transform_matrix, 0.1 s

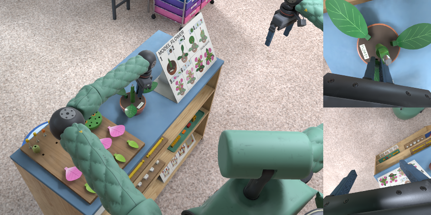R 493 -651 429, 0 0 -100, 0 100 0, 110. L 810 -160 93, 3 17 -99, 99 -17 1, 12. Camera -77 450 1293, 48 -42 -77, -60 -80 5
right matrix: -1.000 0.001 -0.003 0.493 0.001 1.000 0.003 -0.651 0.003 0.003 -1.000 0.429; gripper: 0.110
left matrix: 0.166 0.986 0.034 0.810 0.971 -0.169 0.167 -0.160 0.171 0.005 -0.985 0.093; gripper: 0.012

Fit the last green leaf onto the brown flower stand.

right matrix: -1.000 0.001 -0.003 0.493 0.001 1.000 0.003 -0.650 0.003 0.003 -1.000 0.429
left matrix: 0.157 0.987 0.032 0.811 0.973 -0.160 0.169 -0.161 0.171 0.004 -0.985 0.087; gripper: 0.000
